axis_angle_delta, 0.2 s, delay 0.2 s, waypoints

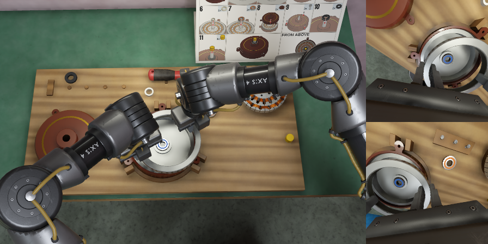R 550 -39 96, -1 1 -100, 10 -100 -1, 16. L 536 116 97, 0 -1 -100, 8 -100 1, 16. Base. Camera 212 142 1088, 34 -15 -93, -41 -91 0

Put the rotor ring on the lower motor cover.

right position: 0.8 1.2 -0.1; rotation: 0.00 -0.79 -0.62 0.6; gripper: 0.0
left position: 0.7 1.3 -0.1; rotation: 0.47 -0.10 0.88 0.5; gripper: 0.0
base: 0.1 0.0 0.0
